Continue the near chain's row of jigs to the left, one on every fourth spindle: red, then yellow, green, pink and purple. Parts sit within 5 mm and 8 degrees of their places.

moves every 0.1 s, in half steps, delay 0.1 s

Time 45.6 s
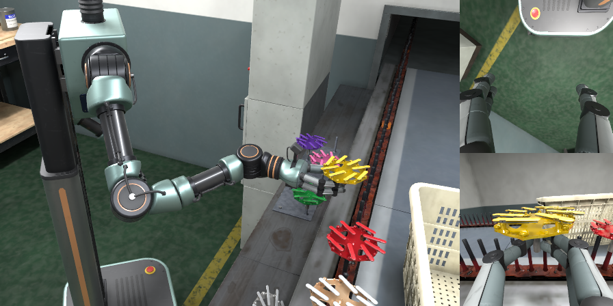C531 R568649457593500463463500407007t500487645i512512647m488512646e442655445 L392777632507599510404510475126t500575646i512426647m488426647e336660611

R534480465500488500500
R533480467500488500500
R524484476500492500500
R513488486500494500500
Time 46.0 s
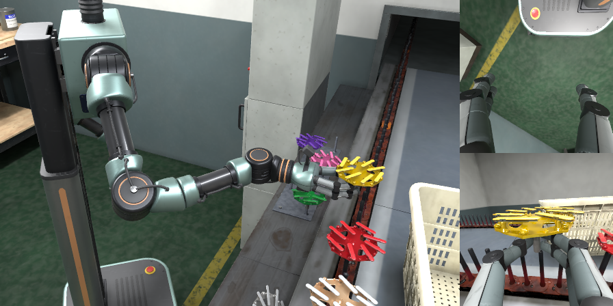C531 R575646451595500469469500405007t500487645i512512647m488512646e445649440 L392777632507599510404510475126t500575646i512426647m488426647e336660611

R506492495
R503494496
hold
hold
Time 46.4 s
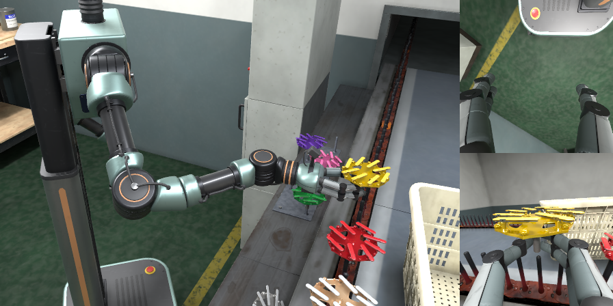C531 R577645449596500471471500404007t500487645i512512646m488512646e446646439 L392777632507599510404510475126t500575646i512426647m488426647e336660611

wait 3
R497496504
R497494504
R497494504
hold
hold
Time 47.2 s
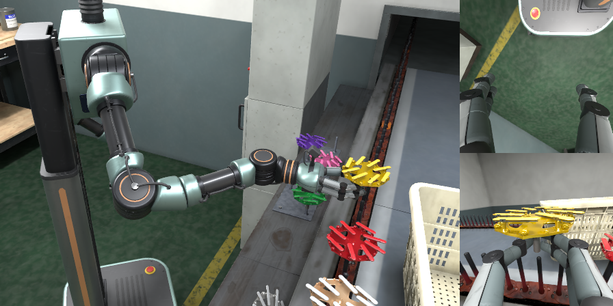C531 R577645450596500471471500404007t500487645i512512646m488512646e446646439 L392777632507599510404510475126t500575646i512426647m488426647e336660611

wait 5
R498504501
R499512498
R499520498
R499520498
R500514500
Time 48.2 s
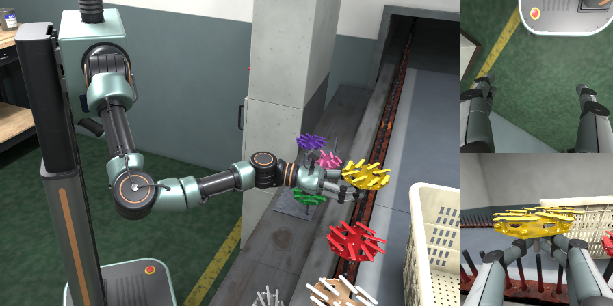C531 R577648449596500471471500404007t500487645i512512646m488512646e446649440 L392777632507599510404510475126t500575646i512426647m488426647e336660611

R504506500
R504502500
R504502498
R503500501
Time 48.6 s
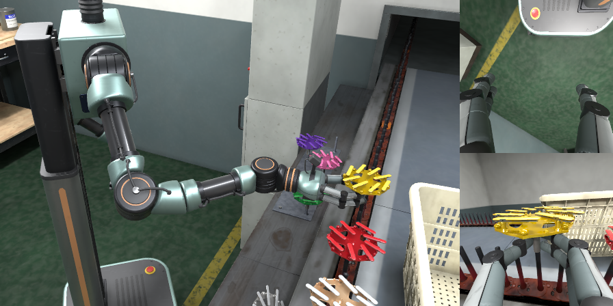C531 R578650449596500471471500404007t500487645i512512646m488512646e446650442 L392777632507599510404510475126t500575646i512426647m488426647e336660611

R503500501
R500500500
R496504502
R496506502
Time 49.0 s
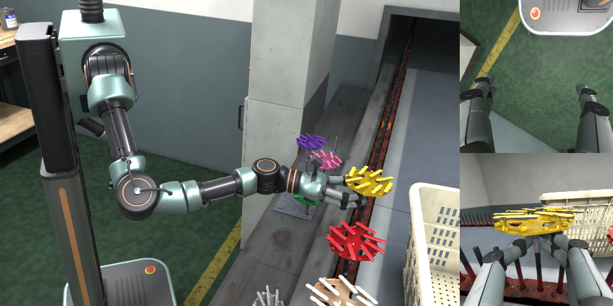C531 R579651448596500471471500404007t500487645i512512647m488512646e446651443 L392777632507599510404510475126t500575646i512426647m488426647e336660611

R496504502
hold
hold
hold
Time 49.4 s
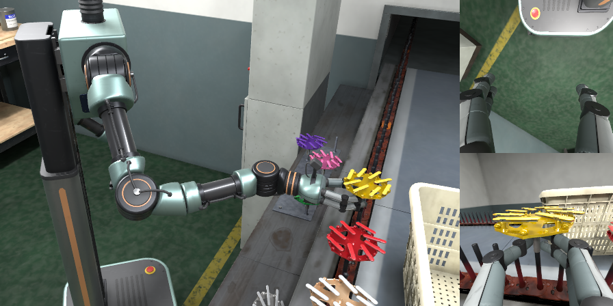C531 R578653448596500471471500404007t500487645i512512646m488512646e446652443 L392777632507599510404510475126t500575646i512426647m488426647e336660611

R496506502
R498516501
R498526501
R499530503
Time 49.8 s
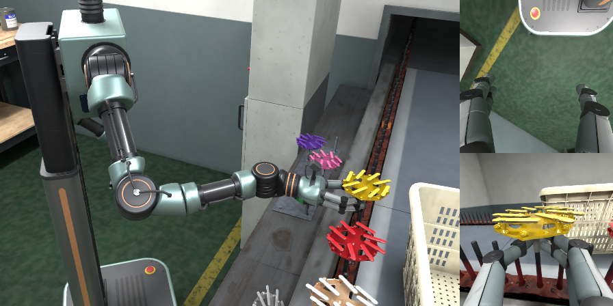C531 R578655448596500471471500404007t500487645i512512646m488512646e446654445 L392777632507599510404510475126t500575646i512426647m488426647e336660611

R498530501
R498524501
hold
hold
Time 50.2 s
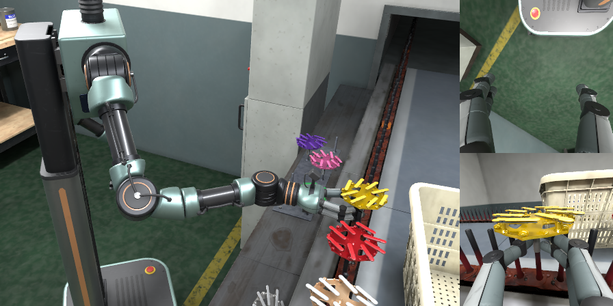C531 R579661448596500471471500404007t500487645i512512646m488512646e445657448 L392777632507599510404510475126t500575646i512426647m488426647e336660611

R496496502
hold
Rt500511495i500491497m500491497
R499498503t500504499i500497499m500497499
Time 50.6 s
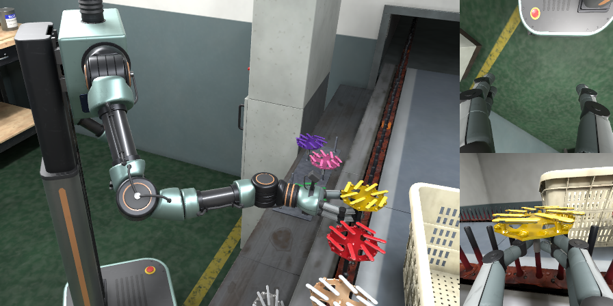C531 R578662448596500471471500404008t500487645i512512646m488512646e445657448 L392777632507599510404510475126t500575646i512426647m488426647e336660611

Rt500499500i500501500m500501500
R498498501t500498500i500502500m500502500
R498498501t500497500i500503500m500503500
R498500501
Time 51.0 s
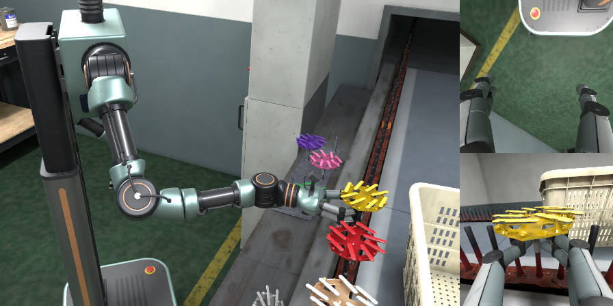C531 R579662448596500471471500404012t500485645i512514647m488514647e445657448 L392777632507599510404510475126t500575646i512426647m488426647e336660611

R498502501
Rt500499500
Ri500501500
Rt500499500
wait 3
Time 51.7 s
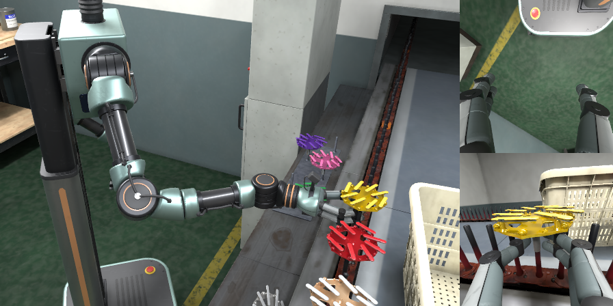C531 R579662448596500471471500404017t500482646i512516647m488516647e445657448 L392777632507599510404510475126t500575646i512426647m488426647e336660611

R498498501
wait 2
R488498504
R475498508t500497500i500503500m500503500
R451498514
R432500521t500498500
R419504526
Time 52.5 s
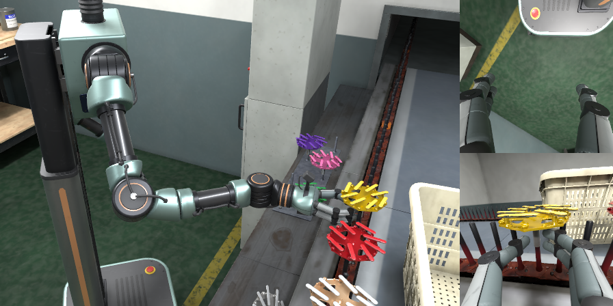C531 R572663450596500471471500404021t500480646i512519647m488519647e439654443 L392777632507599510404510475126t500575646i512426647m488426647e336660611

R415510528499502498500
R419518530499516498500
R424526532500528500500
R433530532500534500500
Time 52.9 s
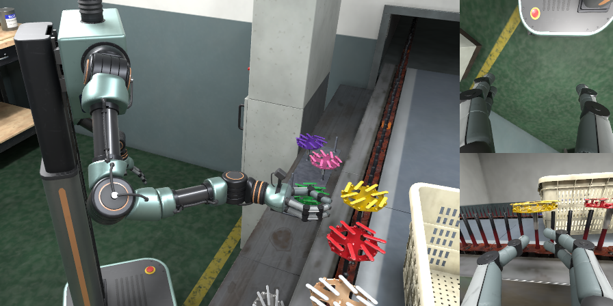C531 R555666455594500465465500406022t500480646i512519647m488519647e428657444 L392777632508599510404510475126t500575646i512426647m488426647e336660611

R442530527500530500500
R459524521499524498500
R473516514499516498500
R483510506500510500500
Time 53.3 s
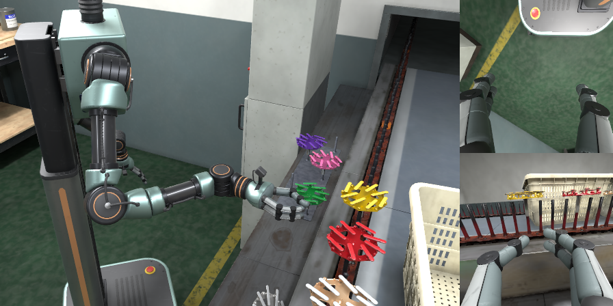C531 R545671460586500448448500414022t500480646i512519647m488519647e423668457 L392777632508599510404510475126t500575646i512426647m488426647e336660611

R488506504500506500500
hold
R496502502
hold
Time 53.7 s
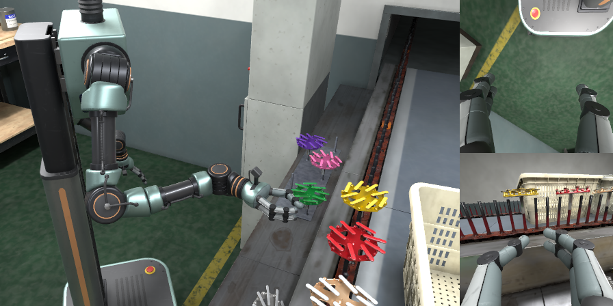C531 R542673461583499444444500417022t500480646i512519647m488519647e421671463 L392777632508599510404510475126t500575646i512426647m488426647e336660611

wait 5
R500498500
hold
hold
B502503505
B508512518
